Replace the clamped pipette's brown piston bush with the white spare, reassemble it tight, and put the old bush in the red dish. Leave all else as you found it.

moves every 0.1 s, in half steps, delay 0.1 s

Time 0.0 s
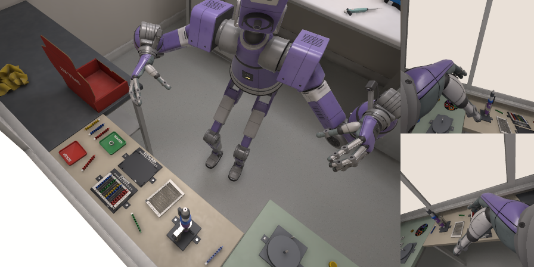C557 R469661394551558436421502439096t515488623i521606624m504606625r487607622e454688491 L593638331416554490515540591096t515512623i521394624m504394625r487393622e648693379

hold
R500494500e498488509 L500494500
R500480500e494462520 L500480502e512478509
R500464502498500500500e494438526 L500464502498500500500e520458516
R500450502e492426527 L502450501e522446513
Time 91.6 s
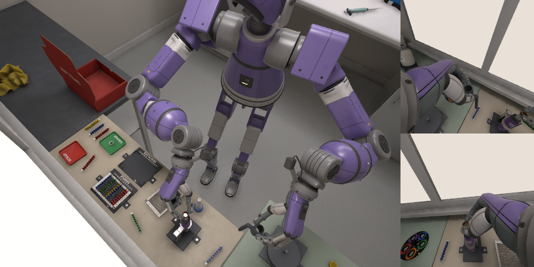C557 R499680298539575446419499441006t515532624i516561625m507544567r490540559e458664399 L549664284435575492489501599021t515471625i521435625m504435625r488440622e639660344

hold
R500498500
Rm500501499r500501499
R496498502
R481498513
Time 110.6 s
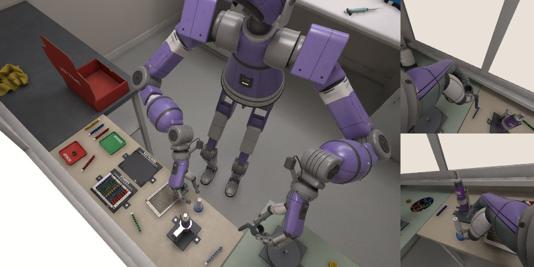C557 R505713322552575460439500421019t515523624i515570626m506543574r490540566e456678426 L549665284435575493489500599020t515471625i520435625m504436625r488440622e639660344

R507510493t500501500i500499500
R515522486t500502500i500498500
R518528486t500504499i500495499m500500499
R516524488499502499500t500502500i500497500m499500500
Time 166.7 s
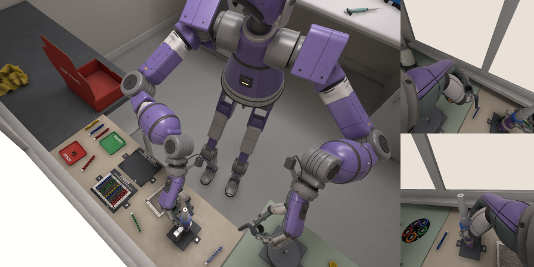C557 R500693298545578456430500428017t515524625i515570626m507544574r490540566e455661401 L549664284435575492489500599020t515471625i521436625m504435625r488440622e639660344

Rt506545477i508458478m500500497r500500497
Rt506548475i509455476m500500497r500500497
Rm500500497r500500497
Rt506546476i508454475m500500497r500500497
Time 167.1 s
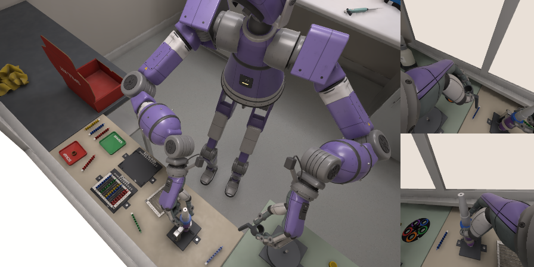C557 R500693298545578457430501428015t515527624i515570625m507544570r490540562e455662400 L549664284435575492489500599020t515471625i521436625m504435625r488440622e639660344

R497498500500506500500m500500497r500500497
R497498500500512500500m500500497
R497498500500520500500m500500497r500501498
R499498501500526500500
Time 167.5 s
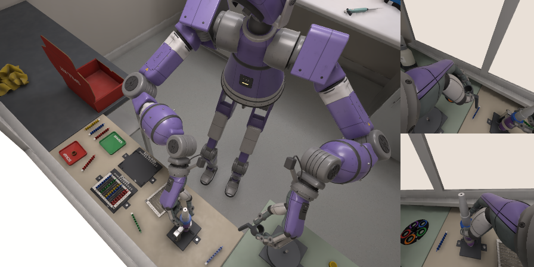C557 R500693298543578454426501432015t515527624i515570625m507544566r490540558e456662400 L549664284435575492489500599020t515471625i521436625m504435625r488440622e639660344

R499498501499526501500m500501497r500501498
R497498500499520501500
R497498500500512500500
Rr499502499
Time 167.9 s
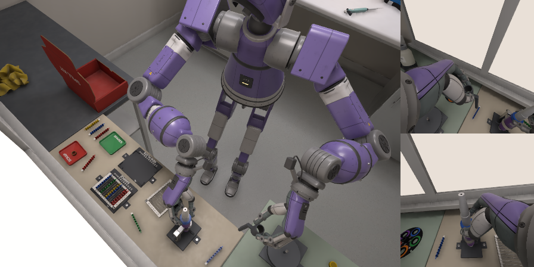C557 R500693298535578448417500445015t514528624i515570625m507545563r490542556e460666398 L549664284435575492489500599020t515471625i521436625m504435625r488440622e639660344

hold
hold
R497498500500508500500e501496496
R497498500500514500500
R499498501499522501500
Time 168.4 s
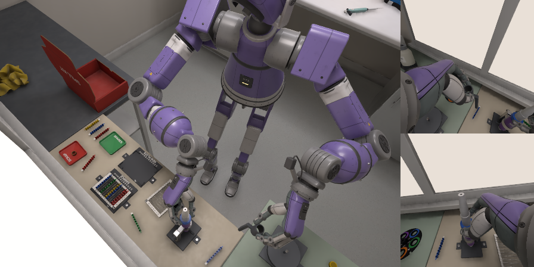C557 R500693298534578447415501447015t514528624i515570625m507545563r489544555e461666397 L549664284435575492489500599020t515471625i521436625m504435625r488440622e639660344

R499498501499526501500
R499498501500524500500
R496498502500520500500
R496498502
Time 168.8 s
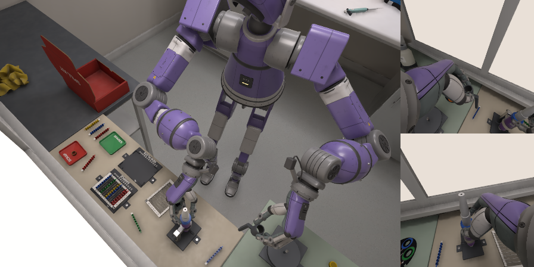C557 R501693298525578442408501461015t513528624i516570625m507545563r489544555e466667394 L549665284435575493489500599020t515471625i521436625m504435625r488440622e639660344

hold
hold
R496498502501510501500t509545477
R496498502501518501500
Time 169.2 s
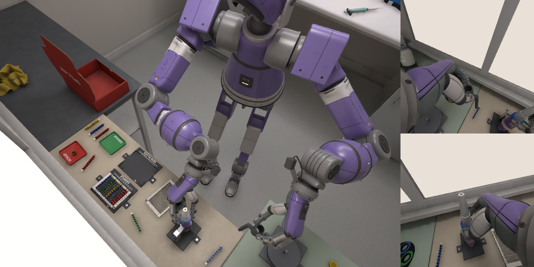C557 R501693298523577441406501465015t513528624i516571625m507545563r489544555e467668393 L549664284435575493489500599020t515471625i521436625m504435625r488440622e639660344

R497498503499524501500
R497498503499526501500e526500480
R497498503500524500500
R497498503500520500500
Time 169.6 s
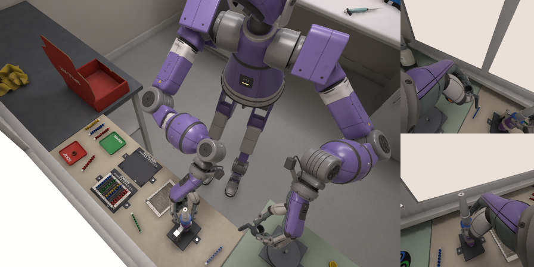C557 R501693298514578438402501479015t514528624i516571625m507545563r489544555e472669390 L549665284435575493489500599020t515471625i521436625m504435625r488440622e639660344

R496498504501514501500t509545477i508453475
hold
hold
R496498504499508501500
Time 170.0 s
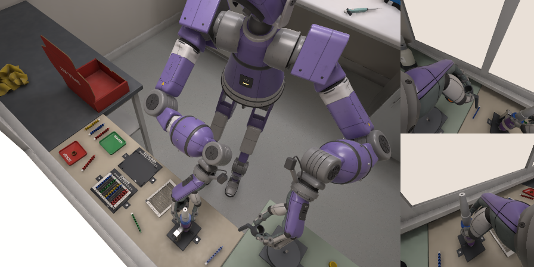C557 R501693297509578438401501487015t514528624i516570625m507545563r489544555e475669388 L549665284435575493489500599020t515471625i521436625m504435625r488440622e639660344

R496498504499516501500
R499498504500524500500
R498498506500528500500
R498498506501526501500
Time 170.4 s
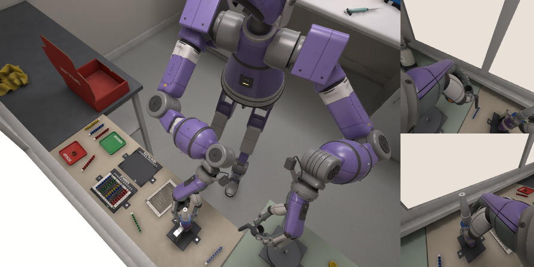C557 R501693297503577437400501497014t515528624i516570625m507545563r489544555e479669386 L549665284435575493489500599020t515471625i521436625m504435625r488440622e639660344

R498498506501520501500
R498498506500514500500
hold
hold
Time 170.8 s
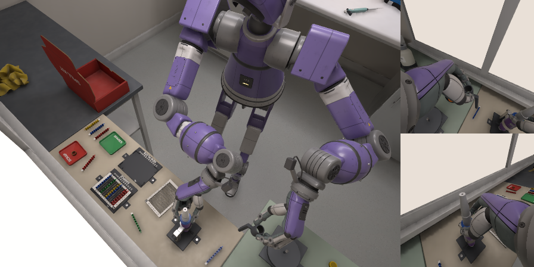C557 R501693297494578437400501510014t515528624i516570625m507545563r489544555e484669383 L549665284435575493489500599020t515471625i521436625m504435625r488440622e639660344

R499500501500500500500
hold
hold
hold
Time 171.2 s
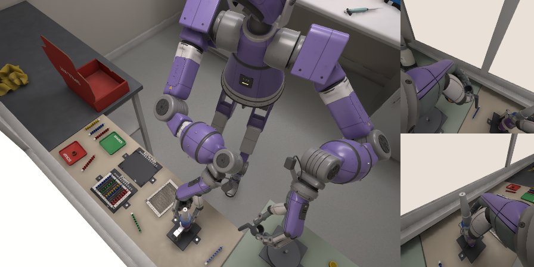C557 R501693297494577437400501510014t515529624i515570625m507545563r489544555e484669383 L549665284435575493489500599020t515471625i521436625m504435625r488440622e639660344

R500500500500500500500
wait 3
Rt508542479i508455477
R498498506t504522493i503476493
R496498507501502501500t500499500i500500501
R496498507i500501500
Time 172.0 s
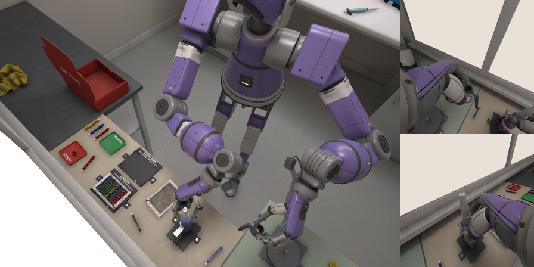C557 R501693297495577437400501509015t515527625i515570625m507545563r489544555e484669383 L549665284435575493489500599020t515471625i521436625m504435625r488440622e639660344

Rt500500499i500502499
R499498501500500500500t500501499i500502499
R500498500500498500500t500500499i500503500
R500498500t500491499i500508500m500499505r500498504
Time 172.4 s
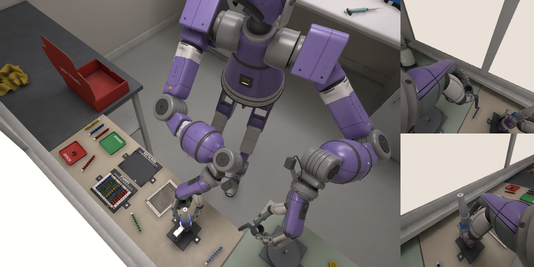C557 R500693298494578437400500510021t515523624i515573625m507545563r489544555e484669384 L549664284435575493489500599020t515471625i521436625m504435625r488440622e639660344

Rt500491500i500506500m500499506r501497506
Rt500493500i500502500m500500506r501497507
Rt500499500i500498500m500500506r500499506
Rt500501500m500500505r500500504
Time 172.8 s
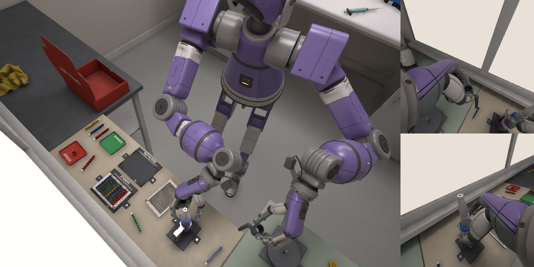C557 R500693298494578437400500509031t515515624i515578625m507544569r490540562e483669384 L549664284435575492489500599020t515471625i521436625m504435625r488440622e639660344

hold
Rm499500502r500500501
R500500500500498500500t500501500r500500501
R500500500500496500500t500502500i500498500m500500501
R497500500500484500500t500507500i500493500m500500499
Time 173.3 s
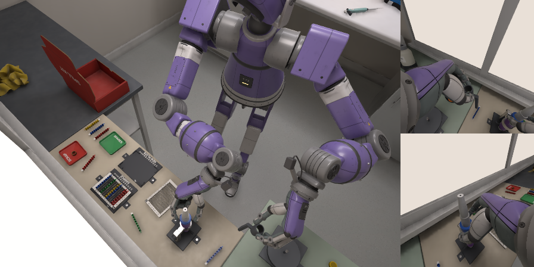C557 R500693298495578437400500509029t515516624i515577625m506544574r490540565e483669384 L549664284435575492489500599020t515471625i521436625m504435625r488440622e639660344

R496502502500466500500t500501500i500499500m501500500
R493502502501446499500t500508499i500492499m500500499r500500499
R492502501501430499500t500498500i500502500m500500501r500500501e410488554
R491500498500424500500r500500501
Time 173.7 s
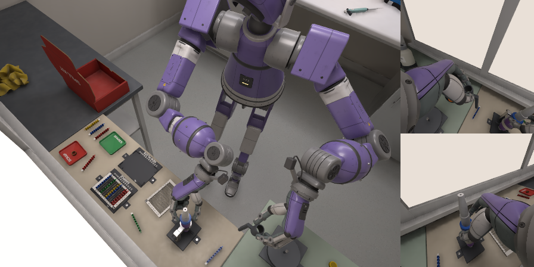C557 R500693298509578438401500485023t515521624i515572625m507544574r490540566e475670389 L549664284435575493489500599020t515471625i521436625m504435625r488440622e639660344

R493498496499422499500t500496501i500504501
R494498495498432499500e433466542
R496496496499448499500
R497498497500470500500r500500499
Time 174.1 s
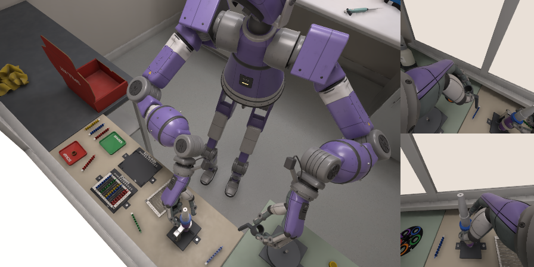C557 R500693298541578453425500434027t515518625i515575626m506544574r490540567e456663400 L549664284435575492489500599020t515471625i521436625m504435625r488440622e639660344

hold
Lt500490497i500507498
hold
Rt500504500i500496500
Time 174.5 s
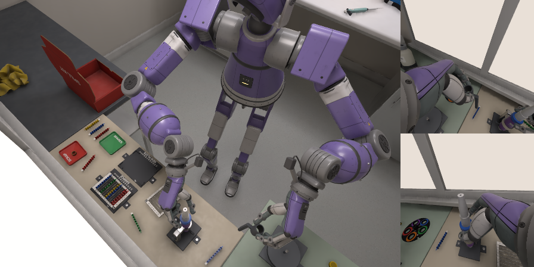C557 R500693298545578457431500428027t515518625i515576626m506544574r490540566e455662401 L549665284435575493489500599020t515471625i521436625m504435625r488440622e639660344

Rt500509500i500490500
R500500503500502497500t500513500i500487500
Rt500508500i500493500
Rt501516495i502481494m500500498r500500499
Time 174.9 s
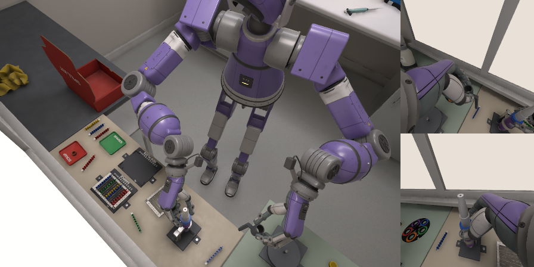C557 R500693298546578456431500428018t515523625i515570627m506544574r490540566e455662401 L549664284435575493489500599020t514471624i521436625m504435625r488440622e639660344

Rt504533487i506464484m500500497r500500497
Rt505544478i508454474m500500497
Rt506545478i509455475m500500497r500500497 Lt502490498m500502499
Rt506544478m500500497r500500497
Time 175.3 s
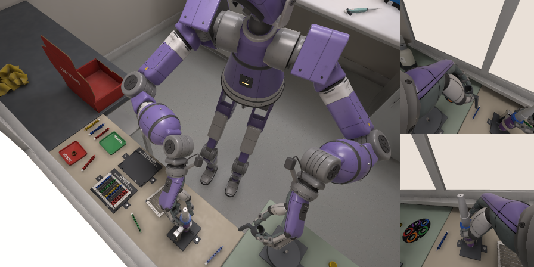C557 R500693298546577456431501428016t515525624i515568626m506544572r490540563e455662401 L549665284435575493489500599020t514471624i521436625m504435625r488440622e639660344

Ri508454474m500500497
Rm500500497r500500497
R497500500501506501500
R497500500501514501500t506541479m500500497r500501497
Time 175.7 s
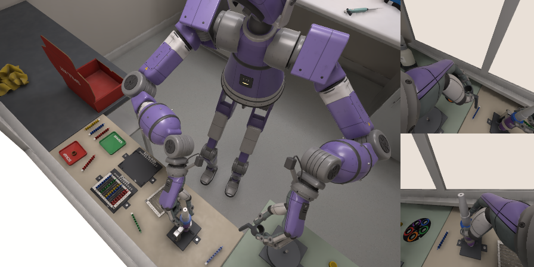C557 R500693298546577456431501428014t515528624i515570625m506544568r490540560e455662401 L549664284435575492489500599020t515471625i521436625m504435625r488440622e639660344

R496498502499522501500
R497498503499526501500m500500497r500501498
R495498503500526500500
R495500503500520500500
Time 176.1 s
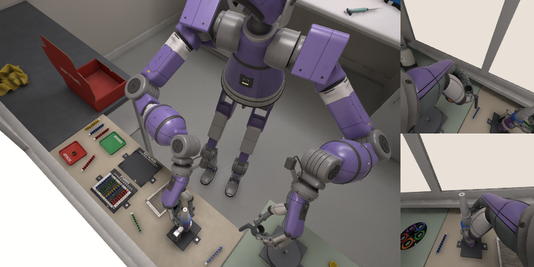C557 R501693298540578451422500437014t515528624i516570625m506544565r490541557e459665399 L549665284435575493489500599020t515471625i521436625m504435625r488440622e639660344

R493498505500512500500m500501499r500502499
hold
hold
R492498503500510503500
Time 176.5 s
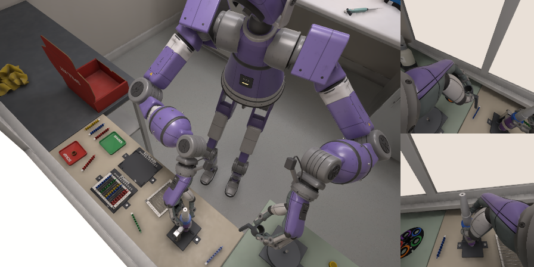C557 R501693298536577448417501444014t514529623i517570625m506545563r490543556e461666398 L549665284435575493489500599020t515471625i521436625m504435625r488440622e639660344

R493498505499518501500
R493498505500526500500e516506488
R492498506501528501500e520504483
R493498507501526501500t508539480e522506484 Lt503490497m500502500
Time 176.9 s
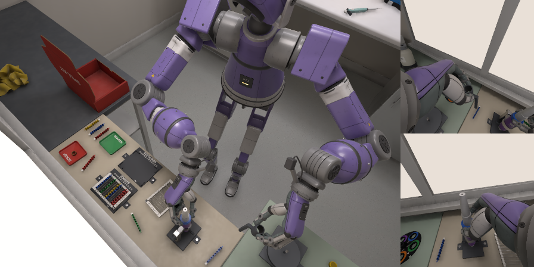C557 R501693297530577444411501454014t513529623i517570625m506545563r490544555e465668395 L549665284435575493489500599020t515471625i521436625m504435625r488440622e639660344

R493498507499522501500e519506487
R492500506499516501500t509539480i507453475 Lt502491498i499506498
Lt500493499i499505499
R491498508 Lm500501499
